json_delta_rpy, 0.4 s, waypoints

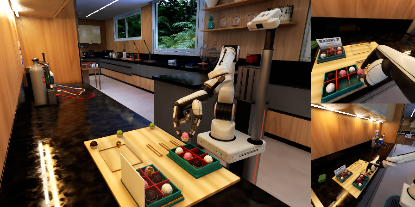R 561 280 92, 32 39 -86, 82 -56 5, 9, tips 21 45 176, 22 88 178, 9 64 89, -14 60 79, -31 60 72. Camera 1005 894 425, -43 -86 -27, -89 45 0

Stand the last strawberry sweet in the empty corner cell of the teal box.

{"arm": {"position": {"x": -1.7, "y": 32.3, "z": -6.0}, "rotation": {"roll": 0.4, "pitch": 0.6, "yaw": -1.7}, "grip": 0.00, "thumb": {"thumb_x": 0.9, "thumb_y": 13.0, "thumb_z": -3.5}, "index": {"index_x": 1.2, "index_y": -10.8, "index_z": -3.1}, "middle": {"middle_x": 0.0, "middle_y": 0.0, "middle_z": -0.1}, "ring": {"ring_x": -0.2, "ring_y": 0.3, "ring_z": -0.4}, "little": {"little_x": 0.5, "little_y": 0.0, "little_z": 0.0}}}
